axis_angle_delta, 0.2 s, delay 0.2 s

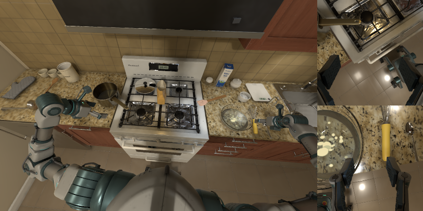R 553 -580 162, 45 -2 -89, -5 -100 -1, 56. L 333 375 353, 49 -28 -82, -49 -87 1, 96. Base. Camera 57 9 887, 56 12 -82, 20 -98 0

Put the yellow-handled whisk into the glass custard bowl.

right position: 0.0 0.0 0.0
left position: 0.0 0.0 0.0
base: 0.7 -6.2 0.0
